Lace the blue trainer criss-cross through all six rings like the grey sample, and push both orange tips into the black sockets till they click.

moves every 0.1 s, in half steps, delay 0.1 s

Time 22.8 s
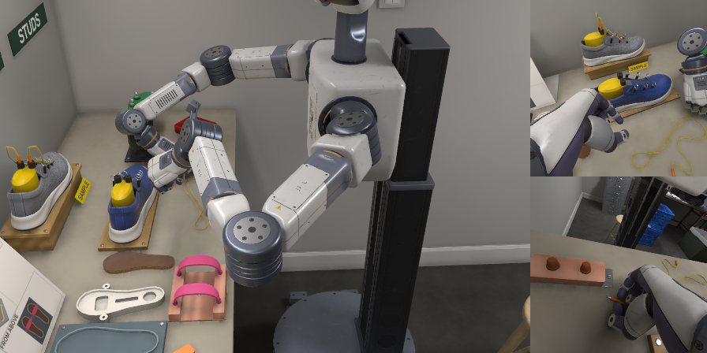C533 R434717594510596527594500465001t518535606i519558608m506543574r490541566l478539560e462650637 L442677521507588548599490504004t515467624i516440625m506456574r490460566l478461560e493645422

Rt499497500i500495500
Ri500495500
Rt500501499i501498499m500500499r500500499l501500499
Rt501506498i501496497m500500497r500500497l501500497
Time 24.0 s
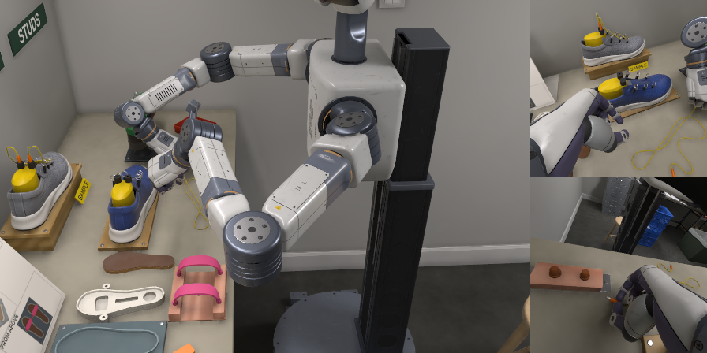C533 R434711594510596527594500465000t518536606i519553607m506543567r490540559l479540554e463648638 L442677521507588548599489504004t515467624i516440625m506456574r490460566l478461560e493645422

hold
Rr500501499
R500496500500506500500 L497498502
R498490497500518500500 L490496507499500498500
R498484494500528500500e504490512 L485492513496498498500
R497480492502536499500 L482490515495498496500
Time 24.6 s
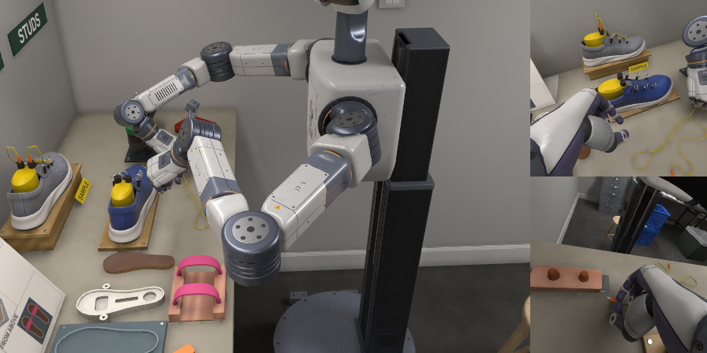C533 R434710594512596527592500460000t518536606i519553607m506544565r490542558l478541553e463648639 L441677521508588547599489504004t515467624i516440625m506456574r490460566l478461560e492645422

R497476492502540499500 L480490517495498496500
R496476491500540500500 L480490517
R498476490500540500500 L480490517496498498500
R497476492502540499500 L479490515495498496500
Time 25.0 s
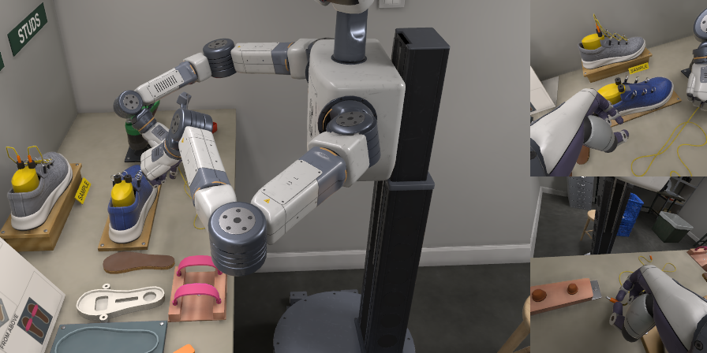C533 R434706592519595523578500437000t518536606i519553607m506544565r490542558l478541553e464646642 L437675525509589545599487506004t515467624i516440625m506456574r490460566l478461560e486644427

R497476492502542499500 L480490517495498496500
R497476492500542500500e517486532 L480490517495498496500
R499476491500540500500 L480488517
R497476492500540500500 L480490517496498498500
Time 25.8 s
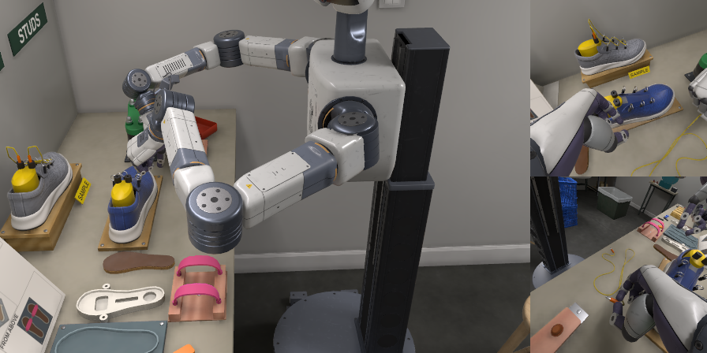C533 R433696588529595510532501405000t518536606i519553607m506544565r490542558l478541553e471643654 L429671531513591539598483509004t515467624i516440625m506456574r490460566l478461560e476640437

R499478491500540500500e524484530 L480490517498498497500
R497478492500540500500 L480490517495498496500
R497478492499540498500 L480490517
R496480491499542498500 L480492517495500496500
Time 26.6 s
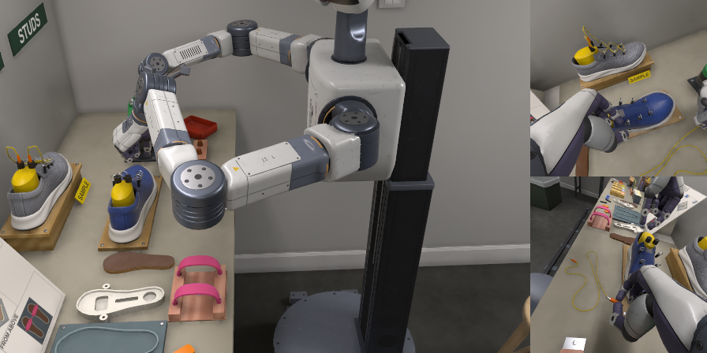C533 R432687584532595493475501403000t518536606i519553607m506544565r490542558l478541553e481638665 L421667537517593534597478512004t515467624i516440625m506456574r490460566l478461560e468636449

R488488489497542500500e519484516 L478500518496498498500e490494514
R486490488497540500500e515486514 L478502518495498496500e486492529
R482494485497540500500e511488509 L478504518495498496500e482492530
R480494485497540502500 L477506516496498498500
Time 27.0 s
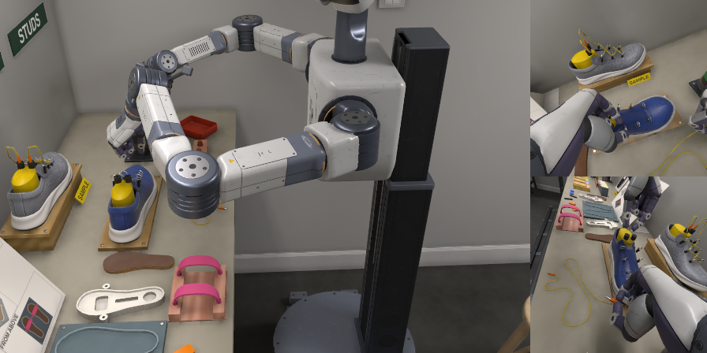C533 R429685581529594483448500414000t518536606i519553607m506544565r490542558l478541553e484636668 L416667541518593531596476514004t515467624i516440625m506456574r490460566l478461560e465635455

R477500484496542501500 L479510515496498498500
R476502483496540501500 L482514515
R473504482496540501500 L483516514498500497500
R470504482494540502500 L482518513498500497500
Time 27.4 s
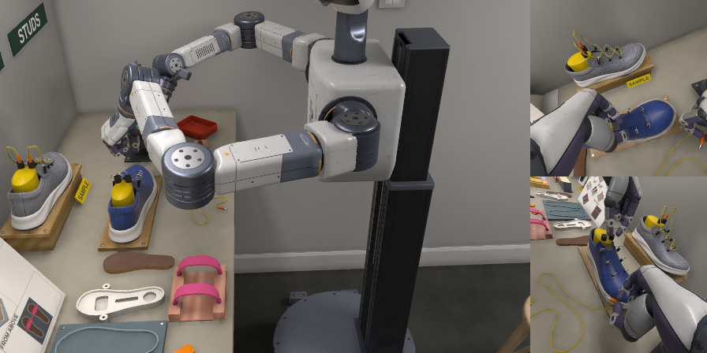C533 R424684577522594473426498432000t518536606i519553607m506544565r490542558l478541553e485634669 L412669544520594529596475516004t515467624i516440625m506456574r490460566l478461560e463634460

R470506482494542502500 L484518512496498498500
R473506482496542501500 L485520513
R473504480496540501500 L486522512497498500500
R472504481496542501500 L487522509
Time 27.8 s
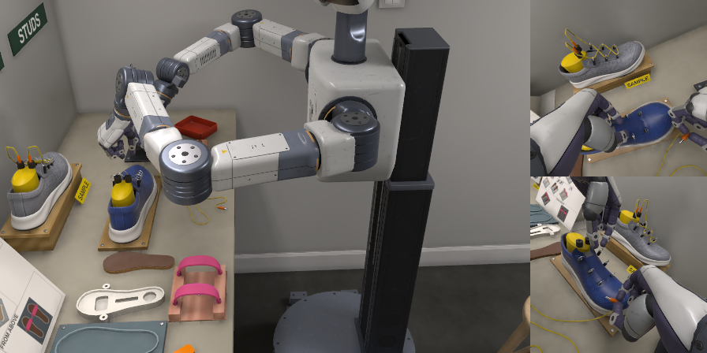C533 R418685573512593465410495456000t518536606i519553607m506544565r490542558l478541553e483632667 L409673547521594527595474517004t515467624i516440625m506456574r490460566l478461560e461635465

R472506481494542502500 L487522509499500498500
R470508482495542503500 L487522509499500498500
R470510482495540503500e473514472 L487522509498498497500
R469512480495542503500 L488522511e495506521
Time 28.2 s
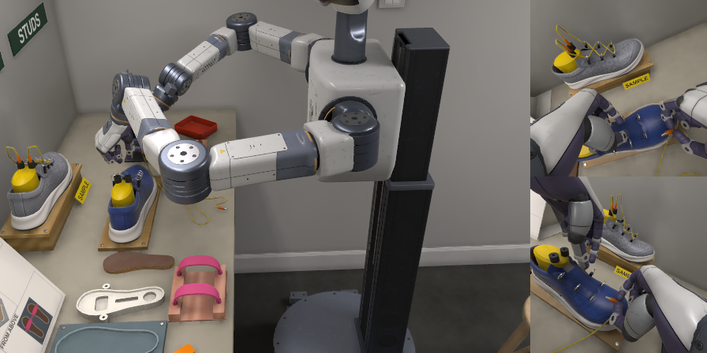C533 R412686569501592460402493483000t518536606i519553607m506544565r490542558l478541553e479634664 L406677548522594526595473518004t515467624i516440625m506456574r490460566l478461560e461637468

R470524482496536505500 L487522509497500500500e495500518
R472540485496528508500 L487522509497500500500
R479550488499518508500 L488522511
R485538486i501497499 L488518511499498498500
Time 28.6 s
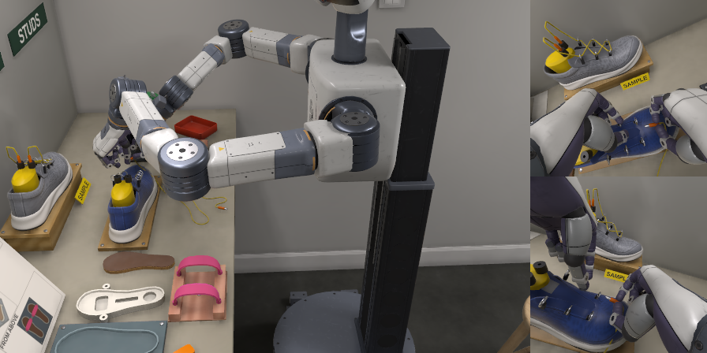C533 R406691566487590459401490508000t518536606i519553607m506544565r490542558l478541553e474639658 L404682550523594524594472519004t515467624i516440625m506456574r490460566l478461560e460638472

R494524487 L492514506
L497506502
Rt499503499i500497498
hold
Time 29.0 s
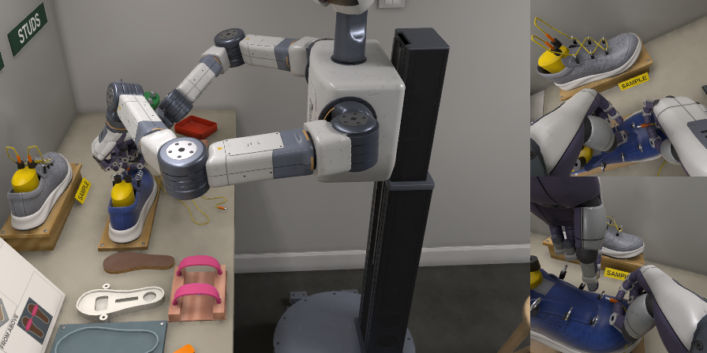C533 R403697563484590459401487511000t518536606i520553608m506544565r490542558l478541553e472643655 L402685552524594524594471520004t515467624i516440625m506456574r490460566l478461560e459639475

hold
R495502496504506499500 L499500498
R493502493508510497500 L497500500
R495500489
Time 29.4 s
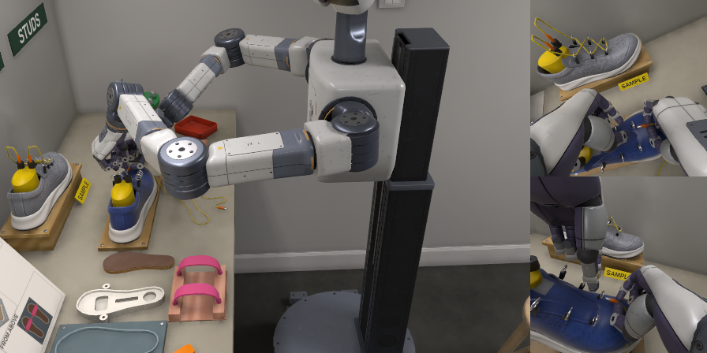C533 R403697564483590460402487513000t517536606i519553608m506544565r490542558l478541553e471643654 L402685552524594524594471520004t515467624i516440625m506456574r490460566l478461560e459639475

R498500490
R498500490
R499500491
R499500491
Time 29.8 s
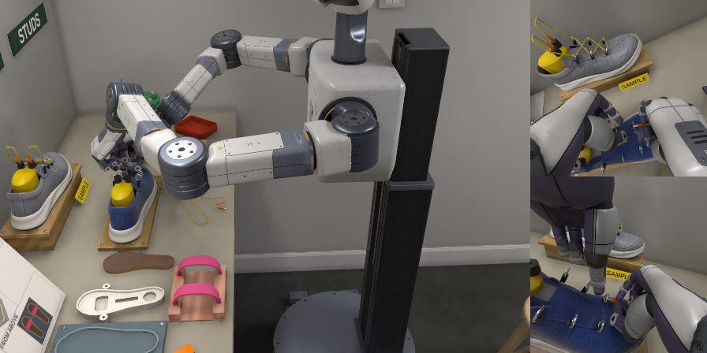C533 R402697561483591463402488515000t517536606i519553608m506544565r490542558l478541553e469643651 L402685552524594524594471520004t515467624i516440625m506456574r490460566l478461560e459639475

L500502500497500500500
R500498497498498501500 L500506503492502499500
R502498499493496500500 L497510507486504498500
R500500500481492501500 L499512508482506495500
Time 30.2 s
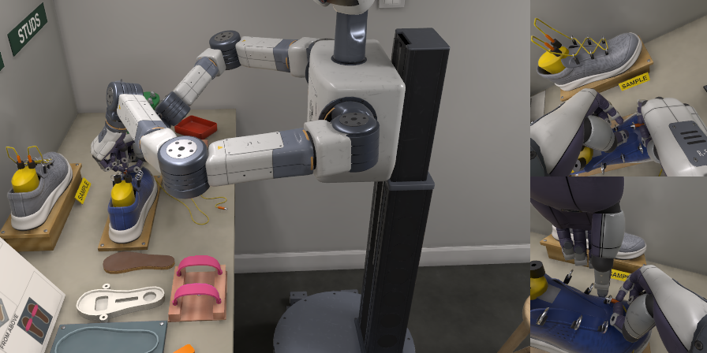C533 R402697560483591462402488515000t517536606i519553608m506544565r490542558l478541553e469643650 L402685552524595522594471520004t515467624i516440625m506456574r490460566l478461560e459639476

R497504500471488504500 L499514508479506495500
R496504498465484503500 L500516510480504497500
R497504495464484501500e526522526 L500518507486504498500
R497502495467486501500t501504498i501496497 L502516503492502499500
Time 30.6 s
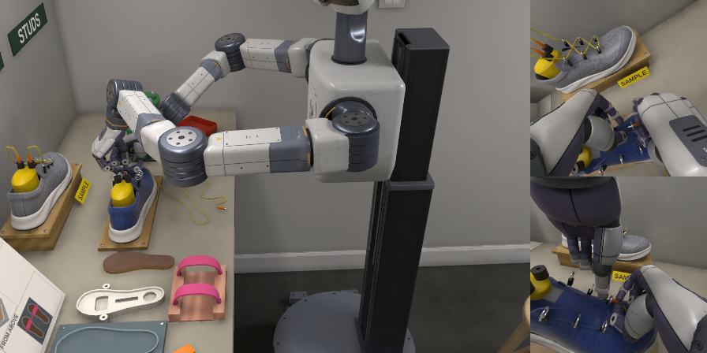C533 R402697559486583446401489509000t517536606i519553608m506544565r490542558l478541553e473647655 L402688553528596508594471520004t515467624i516440625m506456574r490460566l478461560e458637484

R499502496473488500500t501503498i501497498 L503514500
R500500497483492500500 L503512500
L503512500
Rt500503499
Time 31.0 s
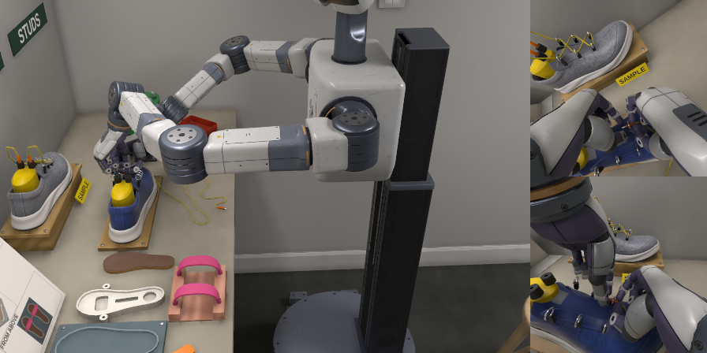C533 R402697557491571430401490502000t518536606i519553608m506544565r490542558l478541553e476650658 L402691554528596505594471520004t515467624i516440625m506456574r490460566l478461560e458639486

hold
R500500500
hold
hold
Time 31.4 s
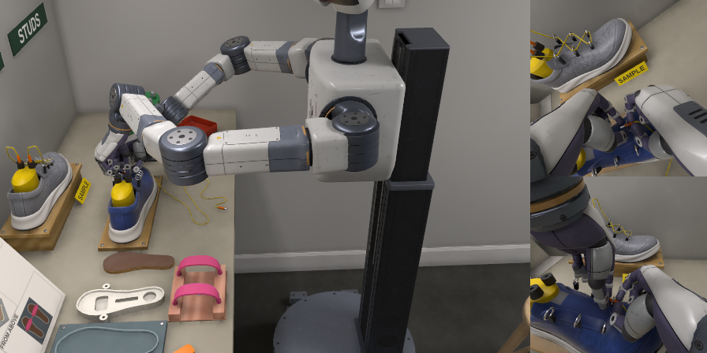C533 R402697558491571430401490502000t517536606i519553608m506544565r490542558l478541553e476650658 L402692554528596505594471520004t515467624i516440625m506456574r490460566l478461560e458639486

L501500502t500495500i501504500
L500500503
Lt500495500i500504500
Lt500495500i500504500
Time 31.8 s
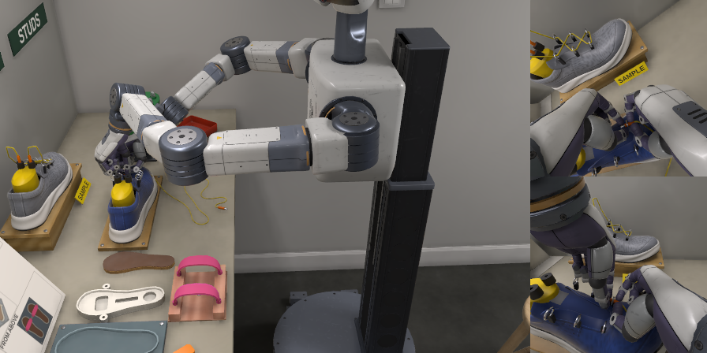C533 R402697558491571430401490503000t517536606i519553608m506544565r490542558l478541553e476650658 L402692554528596505594471520000t515463625i516442625m506456574r490460566l478461560e458639486

Lt500495500i500504500
Lt500500499
Lt500495498i501505498r500500499l501500499
Li501505498m500500497r500500497l501500497
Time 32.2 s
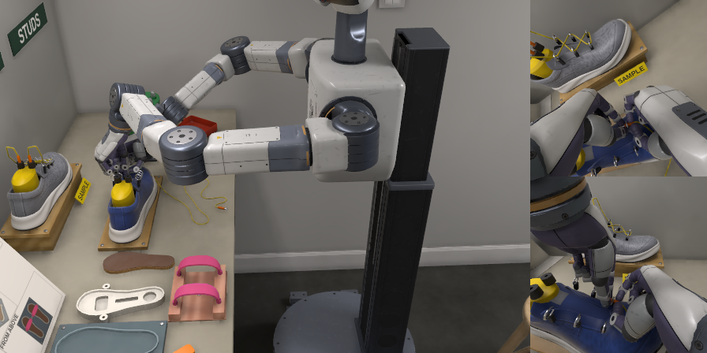C533 R402697558491571430401490503000t517536606i519553608m506544565r490542558l478541553e476650658 L402692554528596505594471520000t515461625i516445626m506456574r490460566l478461560e458639486

Lt501493498i501505498
Rt500502499i500498499 Lm500500497r500500497
Rt500501500i500499500 Lm500500497r500500497l500500498
Rt500498500i500502500 Lm500500497r500499498
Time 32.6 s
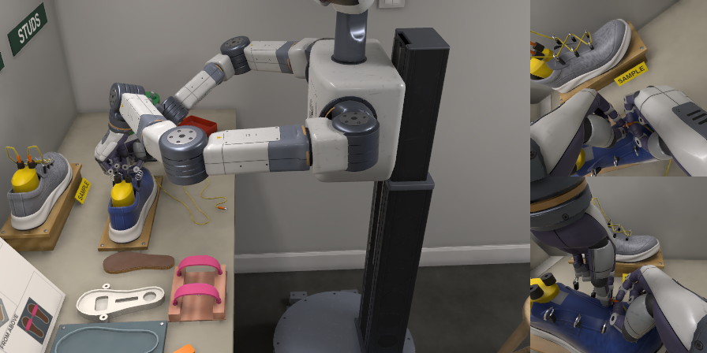C533 R402697558491571430401490503000t517536606i519553608m506544565r490542558l478541553e476650658 L402692554528596505594471520000t515460624i516445625m506456571r490460563l479461557e458639486

Rt500496500i500504500
Rt500493500i499510500m500500501r500500501l500500501 Lm500500498r500499499l500499499
Rt500493501m500499505r500500503
Rt500498500m500500506r500500504l500500502
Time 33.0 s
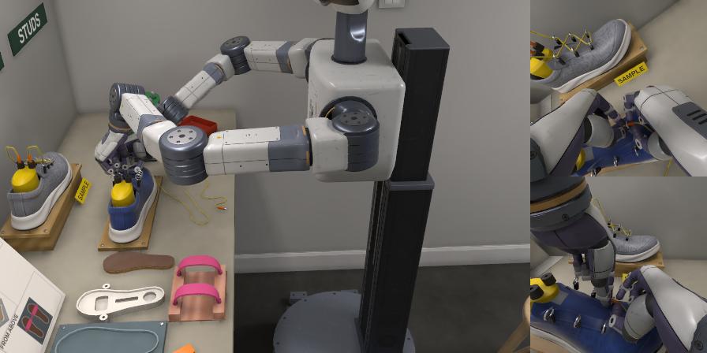C533 R402697558491571430401490503003t517532606i519557608m506544565r490542558l478541553e476650658 L402692554528596505594471520000t515460624i516445625m506456568r490460561l479460555e458639486

Rm500500506l501498503
Rm500500504l501498503
Rr499500502l501499503
Rm500500502l500500502
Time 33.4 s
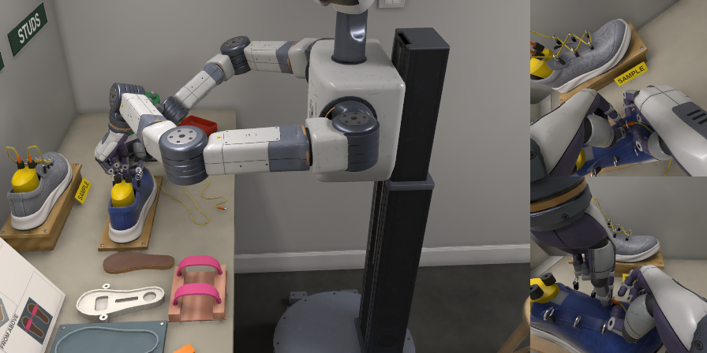C533 R402697558491571430401490503008t517531606i518563608m506544573r490542563l479539557e476650658 L402692554528596505594471520000t515460624i516445625m506456567r490459561l479460555e458639486

Rr500500502l500500502
R500498503l500500502
R500492510r500499501 L501498494
R504484517502502503500r500499501 L500494490497500500500
R511478512509504506500 L501488487494500499500
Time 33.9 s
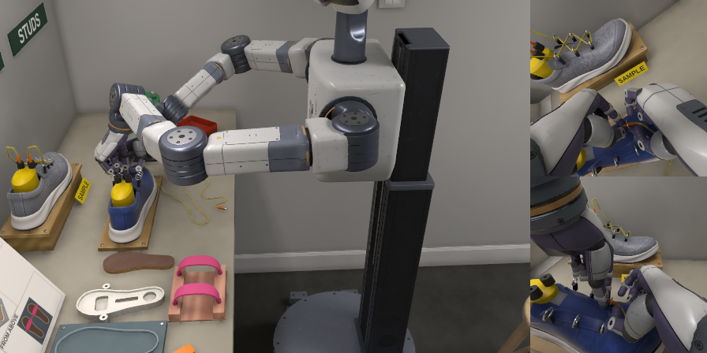C533 R402696559491571430401489503008t517531606i518563608m506544574r490541565l479539559e477650659 L402692553528596505594471520000t515460624i516445625m506456567r490459561l479460555e458639486

R516474506514508510500r500499501 L504484488492500499500
R517472500518510515500 L505480487490500500500
R518474495519512513500e495496496 L508476490492502503500
R518476490520512515500e488492489 L511474492498508511500
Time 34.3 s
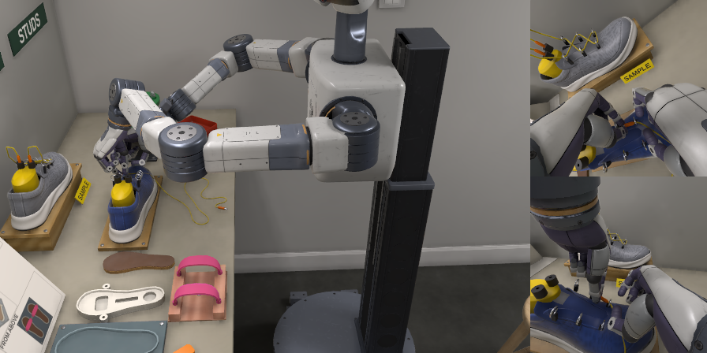C533 R405690560480577440402480508008t517531606i518563608m506544574r490540566l479539559e478649660 L403687550528596498594473522000t515460624i516445625m506456567r490459561l479460555e458636486

R518476487520512515500 L516474491505512521500t500495499r500499499
R518480487519510516500 L519478492508516526500
R517478486518510515500 L518480495508518529500m500500501
R515480490516510513500 L518484497508516526500e509492450
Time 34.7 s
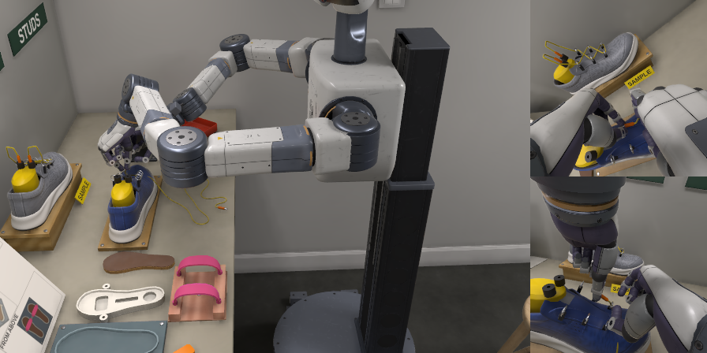C533 R408686559468581451405469511008t517531606i518563608m506544574r490540566l479539559e476648658 L406683549514599500598486513000t515460625i516445625m506456567r490458560l479460555e458635478

R513484494514508510500 L513486498507514520500
R509492496509504506500 L507492500504508512500
hold
hold
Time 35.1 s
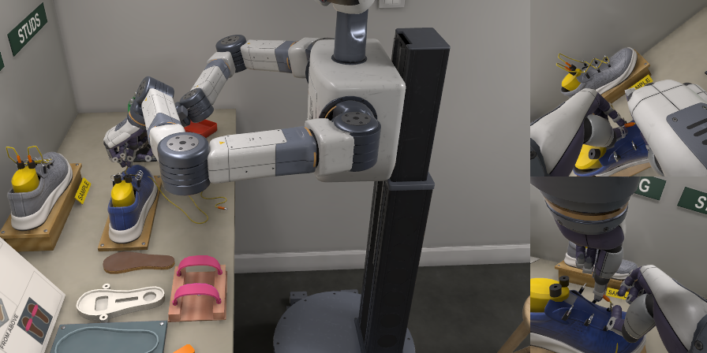C533 R410684558461583460408463513008t517531606i518563608m506544574r490540566l479539559e473648655 L407681549501600503600499504000t515460625i516445625m506456568r490458560l479460555e460633470

L500502500
hold
R494504492487502499500
R487510485472506498500
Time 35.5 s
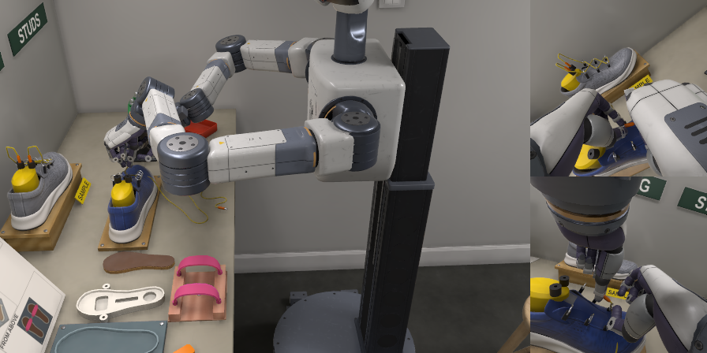C533 R410684557461583459408463513008t517531606i518563608m506544574r490540566l479539559e473648655 L407681549502600503600498504000t515460625i516445625m506456568r490458560l479460555e460634470

R483518480472506498500
R486518480482502498500 Lt502495499r500500501
R491514484
R497506492497500500500
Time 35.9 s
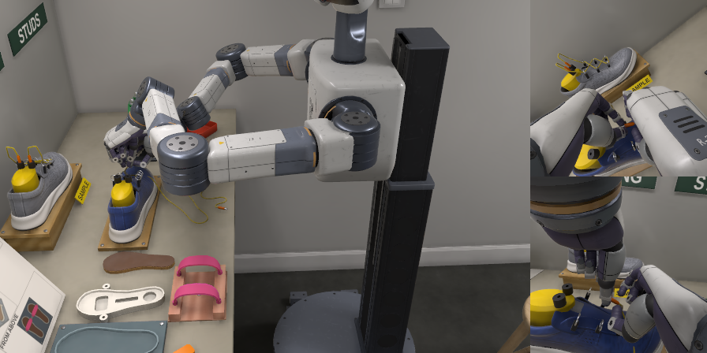C533 R407687553461576447408467521008t517531606i518563608m506544574r490540566l479539559e473654653 L407681549502600503600498504000t515460625i516445625m506456568r490458560l479460555e460634470

hold
hold
hold
Rt500505500i500494499
hold
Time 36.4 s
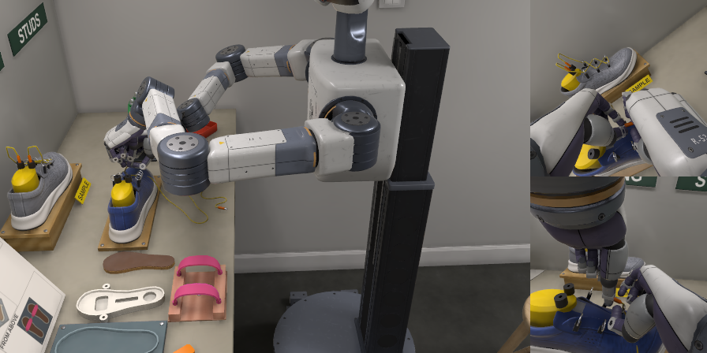C533 R407687553461575447408468522008t517531606i518563608m506544574r490540566l479539559e473655652 L407681549502600503600498504000t516460625i516445625m506456568r490458561l479460555e460634470

Ri500495500
Ri500495500
Rt500501500i500495500
Rt500501500i501495500
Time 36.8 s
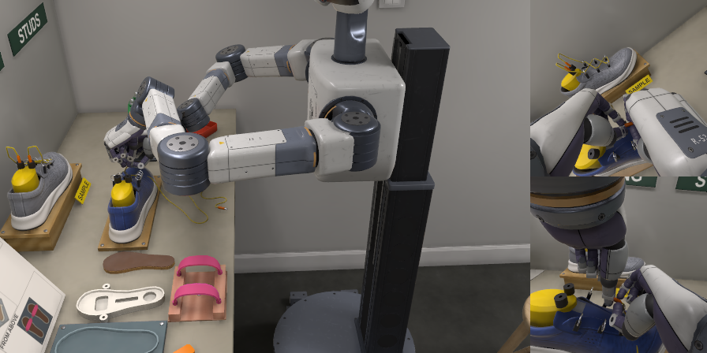C533 R407687553461575447408467521000t517536606i519556608m506544574r490540566l479539559e473655652 L407681549502600503600498504000t516460625i516445625m506456568r490458561l479460555e460634470

Rt500503500i500499500
Rt500501499i500498498
Rt501504497i501495496m500500497r500500497l500501498
Rt501507495i502491494l501500497
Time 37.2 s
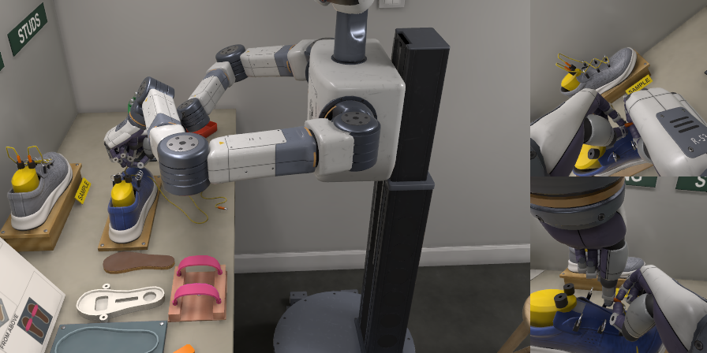C533 R407687553461575447408467521000t517536606i519554608m506544574r490540566l479539559e473655652 L407681549502600503600498504000t516461625i516445625m506456568r490458561l479460555e460634470

Rm500500497r500500497l501501497
Rt501508496i502492496m500500497r500500497l501501498
R500500500m500500497r500500497l501500498
Rm500500497r500500497l500500498
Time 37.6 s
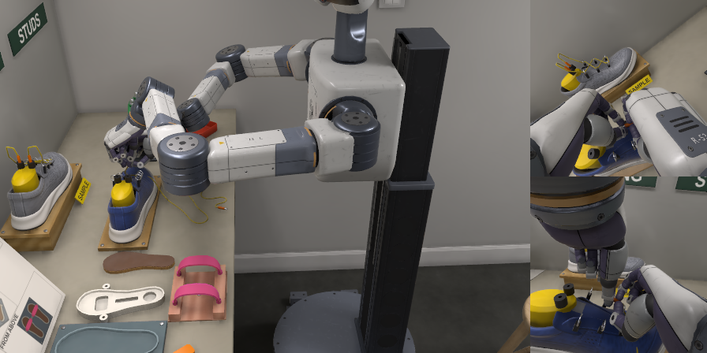C533 R406687553461575447408467522000t518537605i522553607m506544570r490540562l479540556e473655652 L408681549502600503600498504000t516461625i516446625m506456568r490458561l479460555e460634470

Ri498492495m500500497r500500497l500500498 Li500503499
hold
Rt501508496i496491495m500500497r500501497l500501498 Lt500496499i500501500
Lt500499500i500501500
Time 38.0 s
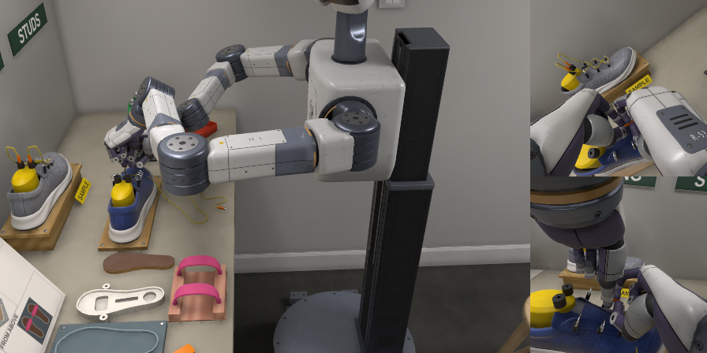C533 R406687553461576447408468522000t518538605i525552607m506544567r490540559l479540554e473655652 L408681549502600503600498504000t516462626i516446625m506456568r490458561l479460555e460634470

Rt502508496m500500497l500501498 Lt500501500i500498500
Lt500503500i500496500
Rm500501498r500501499l500501499 Lt500506499i500493500m500500501r500500501l500500501
Lt499505498i499496500m500500502r500500502l500501502
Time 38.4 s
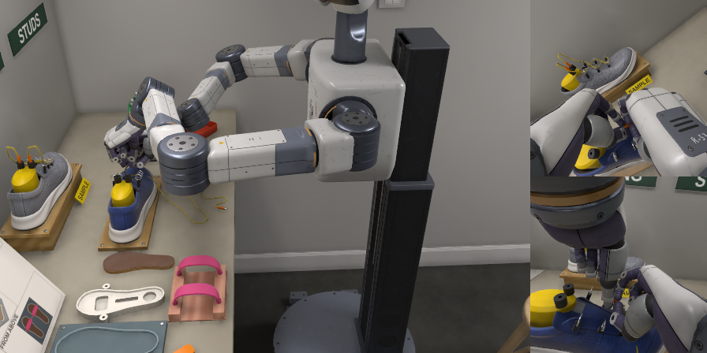C533 R406687553461575447408468522000t518537606i523552608m506544563r490541557l478541551e473655652 L407681549502600503600498504001t516465626i516444625m506456568r490458561l479460555e460634470

Lt499503498i499497500m500500502l500501503
Rr499502499 Lt499500499m500500502r499500502
Lt500498500m500500502r499500502l500500502
Lm500500502
R504502502502504503500 L505496494504502502500m500500502r500500502l501500501
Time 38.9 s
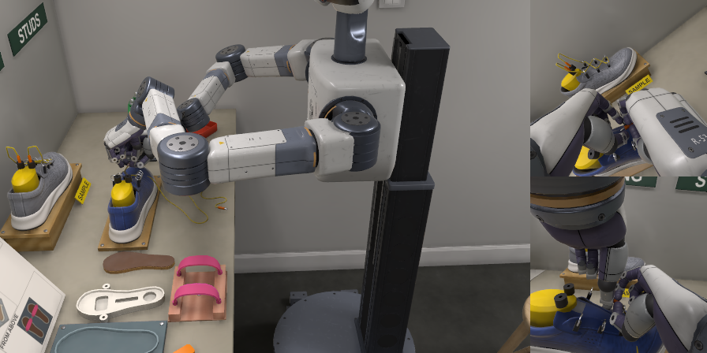C533 R406687553461575447408467521000t518537606i523552608m506545563r490543556l478542551e473655652 L407681549502600503600498504006t515468624i516440625m507456571r490459563l478461558e460634470

R513504505510510508500 L518488477511504509500m500500502
R525506507516514513500t503510495e492508486 L532486465519508516500r500501501l501500501
R533508509522520517500e488512479 L545500471523512523500m500500501r500501501
R537512511523522518500e488520472 L545510483522512521500
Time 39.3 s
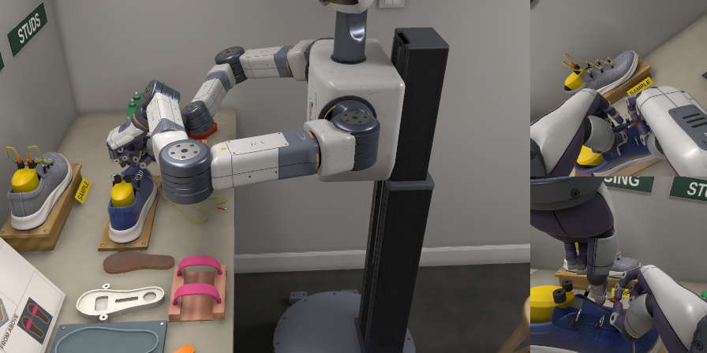C533 R409688554455576454411462524000t518537606i523552608m506545563r490543556l478542551e472656651 L410679546496599510600504502004t515467624i516440625m507456573r490459565l479461559e463635461

R536518509523522518500e485526462 L528512495515508511500
R526520506519520516500
R514522495511512509500
R503520490
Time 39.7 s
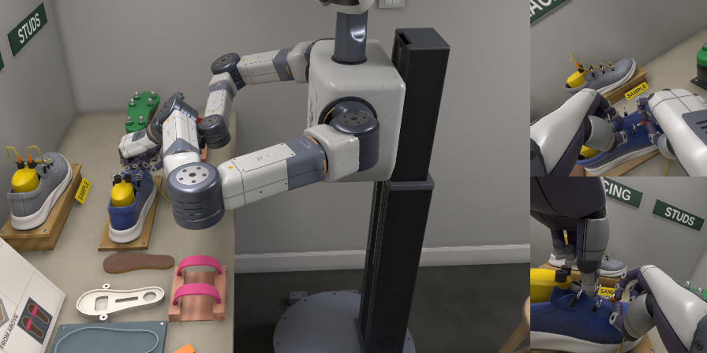C533 R415690556440575473421447530000t518537606i523552608m506545563r490543556l478542551e470660645 L416681544487597521599514497004t515467624i516440625m507456574r490460566l479461560e467639452

hold
hold
R500500500
Rt504510494
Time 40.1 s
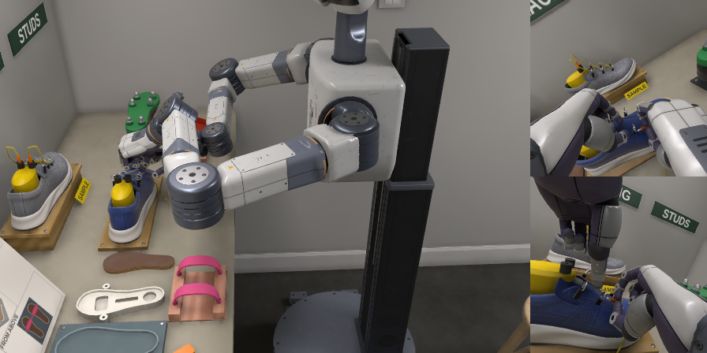C533 R415693555438575476422445531000t518537606i523552608m506545563r490543556l478542551e469663642 L416681544487597521599514497004t515467624i516440625m507456574r490460566l479461560e467639452

hold
R499500498505508497500
R496500498510516493500
R497498495513522491500
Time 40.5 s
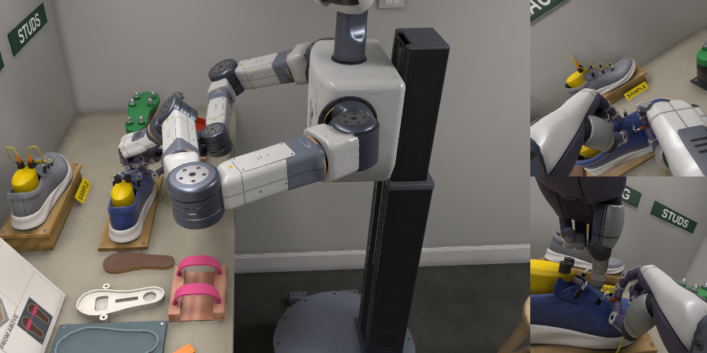C533 R415693555438576479422446532000t519537606i523552608m506545563r490543556l478542551e468663641 L416681544487597521599514497004t515467624i516440625m507456574r490460566l479461560e467639452

R497498495514522492500
R498498494511516495500 L502500499498500501500
R497498492e488494476
R496498491
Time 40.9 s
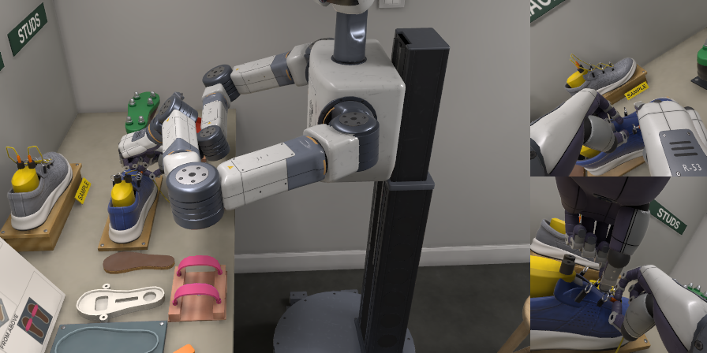C533 R415693555440580493424447538000t519537606i523552608m506545563r490543556l478542551e465664632 L416681544487597520599514497004t515467624i516440625m507456574r490460566l479461560e467639452

R498500490
R499500491
R498500494
R500498497497498500500 L500504503496498501500
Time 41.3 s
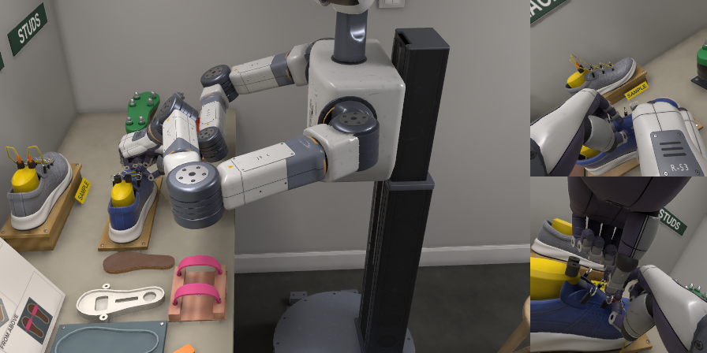C533 R414693553440580494424447538000t519537606i523552608m506545563r490543556l478542551e463663630 L416681544487597520599514497004t515467624i516440625m507456574r490460566l479461560e467639452

R504498499496494501500 L499508506488496501500
R503500500488486501500 L500512510483494500500
R497502500481480504500 L500514510480494499500
R496502498473474504500 L500516510481494501500
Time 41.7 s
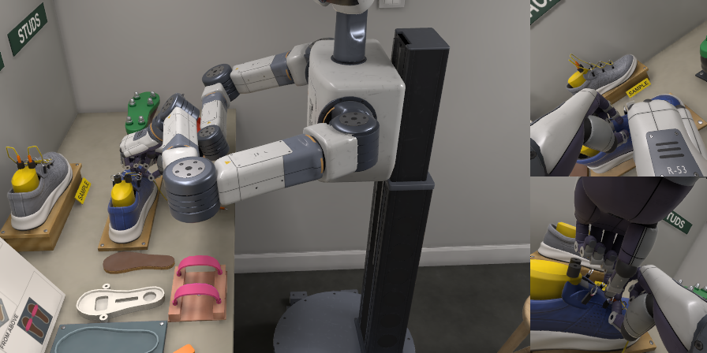C533 R414693552441579485422448536000t520537606i523552608m506545563r490543556l478542551e464663632 L416683545486598512599514499004t515467624i516440625m507456574r490460566l479461560e465638456

R497500495473474504500 L499516506486496500500
R497500495476476500500e523494547 L497516502493498500500
R498500497478478501500 L498514501
R499500498486486500500 L500514500
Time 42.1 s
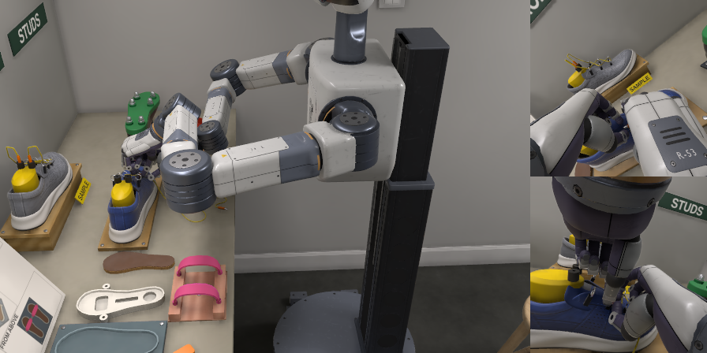C533 R413693551444574462417453531000t519537606i523552608m506545563r490543556l478542551e470663643 L415686546486599503599514500004t515467624i516440625m507456574r490460566l479461560e463638461

L500512500
R500498497
L499502498
hold
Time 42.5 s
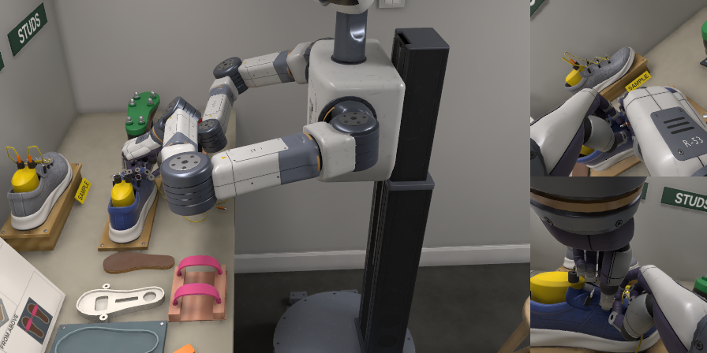C533 R413693550446572457416454529000t519537606i523552608m506545563r490543556l478542551e472663646 L415688546486599503599514500004t515467624i516440625m507456574r490460566l479461560e463639462

hold
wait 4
Lt500496500i501504500
L498500501
Lt500496500i501505500
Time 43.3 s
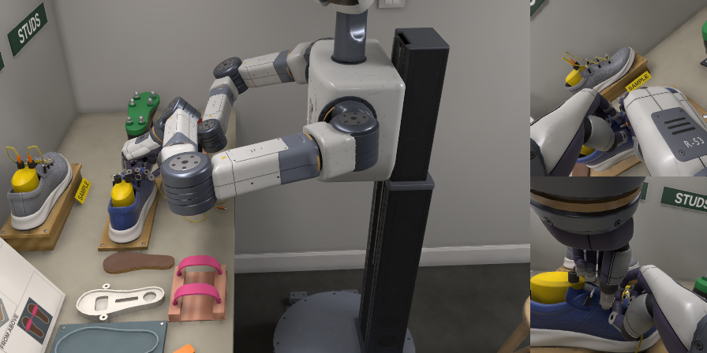C533 R413693550446572457416454529000t519537606i523552608m506545563r490543556l478542551e472663646 L415688546486599503599514500002t515465624i516441625m507456574r490460566l479461560e463639462

Lt499496500i500505500
Lt499496500
Lt499496500i500505500
Lt501497499i501504499r500500499l500500499
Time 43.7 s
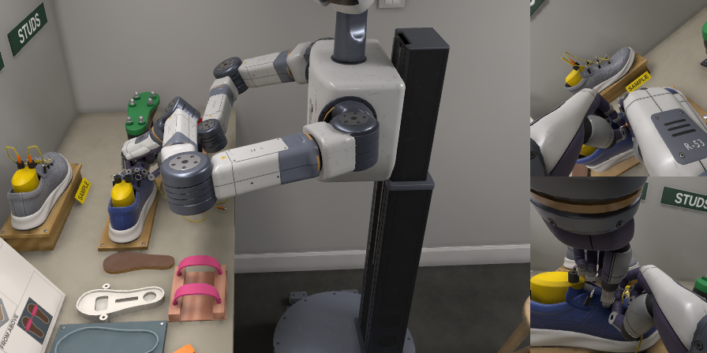C533 R413693550446572457416454529000t519537606i523552608m506545563r490543556l478542551e472663646 L415688546486599503599514500000t515462625i516445626m507456574r490460566l479461560e463639462

Lt501497498i501504498m500500498r500500497l500500498
Rt503509495i499491493 Lt501493498i501507498m500500497l500500497
Rt501505498i498494496 Lm500500497r500500497
Rt501500500i501500500 Lt500494499m500500497r500499498l500500498
